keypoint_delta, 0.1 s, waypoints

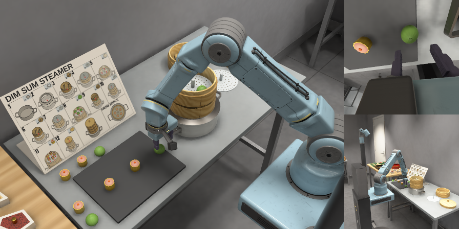R -44 1013 870, 0 100 -1, 70 1 72, 55. Base. Camera 1085, 0 70 71, 100 -1 0

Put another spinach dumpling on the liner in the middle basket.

R498504498502501502502499502 B500500500
